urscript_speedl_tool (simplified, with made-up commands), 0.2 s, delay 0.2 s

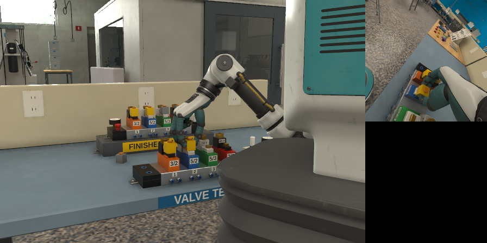R 18 219 919, 0 100 1, -94 0 -34, 19, tips 15 28 124, 25 62 125, 7 63 125, -10 43 56, -22 42 51. Base. Camera 323, 0 17 99, 100 0 0

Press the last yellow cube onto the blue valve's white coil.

speedl(in_tool([0.006, -0.002, 0.031, -0.01, 0.02, 0.00]), a=5)
rq_move(245)
set_thumb([0.000, 0.000, 0.000])
set_index([0.000, 0.000, 0.000])
set_middle([0.000, 0.000, 0.000])
set_ring([0.000, 0.000, 0.000])
set_little([0.000, 0.000, 0.000])
set_base([0.000, 0.000, 0.00])
